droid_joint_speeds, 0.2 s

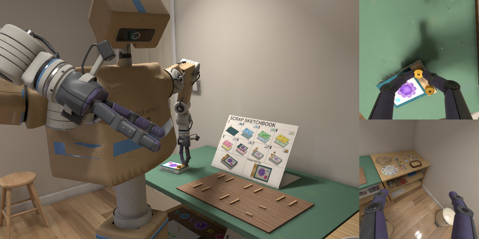R joints 75 124 -39 139 -45 22 -162, 317 -412 481, 80 28 -53, 40 -91 13, 126, tips 0 -74 146, 0 74 147. L joints 20 103 -126 92 16 10 -137, -72 639 45, -1 1 -100, 74 -68 -1, 15, tips 0 15 145, 0 -17 147. Torso joints 585. Base. Camera 531 -808 597, -39 90 -20, 92 39 -3

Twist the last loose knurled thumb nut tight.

[0.00, 0.00, 0.00, 0.00, 0.00, 0.00, 0.00, 0.00, 0.000, 0.000, 0.000, 0.000, 0.000, 0.000, -0.07, -0.02, 0.03, -0.01, 0.05, 0.02, -0.34, 1.00, 0.000, 0.000, 0.000, 0.000, 0.000, 0.000, 0.000, 0.000, 0.000, 0.00]
